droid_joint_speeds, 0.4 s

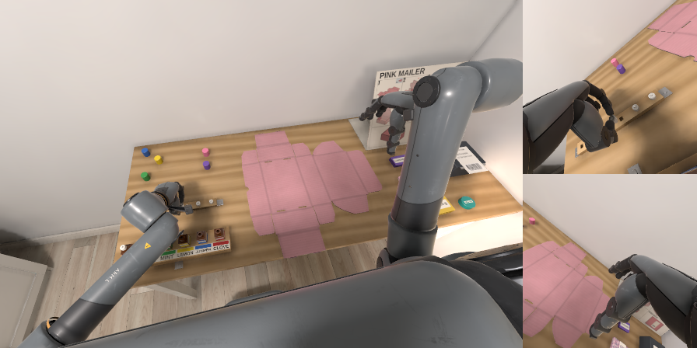R joints 6 15 24 138 25 -111 -2, 437 -382 320, 0 0 -100, 100 0 0, 96, tips 17 -13 122, 29 106 123, 6 107 125, -18 107 121. L joints -1 39 -39 115 0 -61 51, 480 178 68, 1 0 -100, -100 3 -1, 2, tips 17 -32 108, 25 -56 109, 6 -44 66, -13 -40 58. Torso joints 770. Base. Camera 121 -15 712, 54 -12 -83, -21 -98 0

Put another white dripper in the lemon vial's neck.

[0.01, 0.00, -0.01, -0.02, -0.01, 0.01, 0.00, 0.00, 0.000, 0.000, 0.000, 0.000, 0.000, 0.000, 0.000, 0.000, 0.000, 0.000, 0.000, 0.000, -0.64, 0.22, -0.02, 0.64, -0.39, -0.07, 0.14, 1.00, 0.000, 0.000, 0.000, 0.000, 0.000, 0.000, 0.000, -0.003, -0.007, 0.000, -0.003, -0.001, 0.001, 0.000, 0.000, 0.000]
